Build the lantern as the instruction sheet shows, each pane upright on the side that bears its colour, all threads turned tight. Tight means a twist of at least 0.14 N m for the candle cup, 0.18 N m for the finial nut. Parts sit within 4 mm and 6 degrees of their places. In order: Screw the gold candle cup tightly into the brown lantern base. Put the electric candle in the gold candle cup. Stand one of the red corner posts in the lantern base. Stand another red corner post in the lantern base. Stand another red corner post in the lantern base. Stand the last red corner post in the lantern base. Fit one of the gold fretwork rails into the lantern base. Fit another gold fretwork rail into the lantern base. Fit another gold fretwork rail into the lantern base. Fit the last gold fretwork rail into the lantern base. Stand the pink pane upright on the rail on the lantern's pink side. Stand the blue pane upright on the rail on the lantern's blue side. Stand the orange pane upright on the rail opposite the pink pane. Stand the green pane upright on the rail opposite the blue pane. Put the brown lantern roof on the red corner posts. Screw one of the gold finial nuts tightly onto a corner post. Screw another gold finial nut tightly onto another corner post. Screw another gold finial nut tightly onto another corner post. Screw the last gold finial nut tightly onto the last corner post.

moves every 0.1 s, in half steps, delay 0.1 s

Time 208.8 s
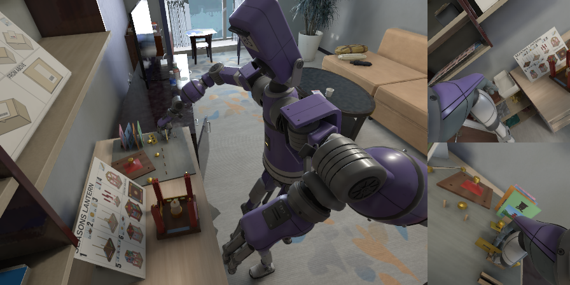C539 R418714533500600500403500474014t515533624i524561625m506561626r490540566e503627551 L517609303500600500597500522096t515512623i521394624m504394625r487393622e601601323

Rt500504500i498498500m499497500
hold
Ri498497500
Rt501505500i499497499m499497500
Rt501505500i499496499m499497500
Ri500496499m499497500
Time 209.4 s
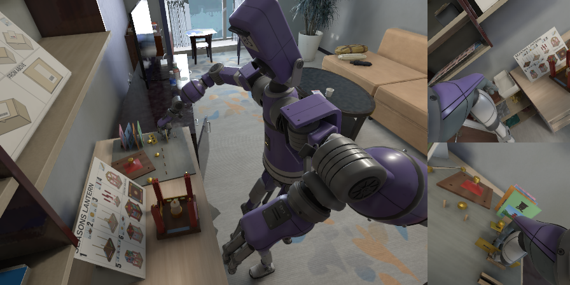C539 R418714533500600500403500474005t515538624i521558625m505557626r490540566e503627551 L517609303500600500597500522096t515512623i521394624m504394625r487393622e601601323

Rm499497499
Rt501504498i500496499m500496498
Rt500504499m500495498
Rt500505498i499496498
Rt500507497i499495498
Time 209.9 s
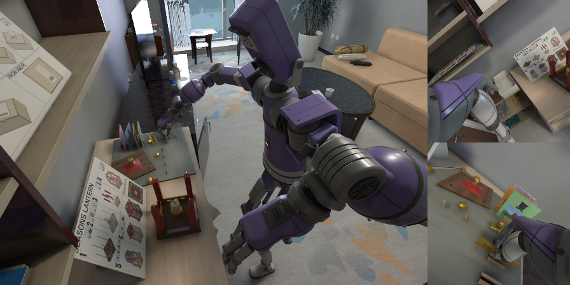C539 R418714533500600500403500474001t515539625i521555624m504554625r490540566e503627551 L517609303500600500597500522096t515512623i521394624m504394625r487393622e601601323

Rt500508497
R500498500t500510497i500496499
R500488500
R500474500
R500468500
